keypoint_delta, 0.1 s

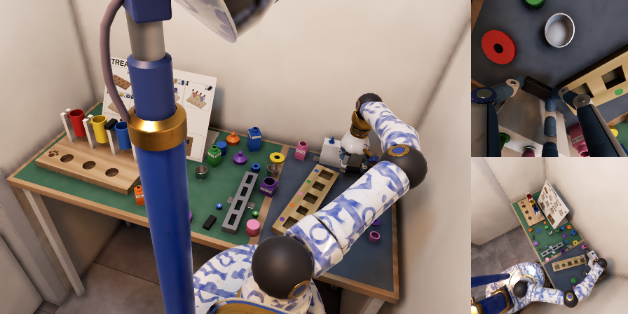R 416 785 869, 0 100 3, -99 -1 13, 32, tips 0 -52 147, 8 6 147, -8 6 147. Base. Camera 838, 3 66 75, 100 -5 0

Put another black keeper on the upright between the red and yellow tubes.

R466463496484499498518499512t500510499i497494498m503494497 B500500500
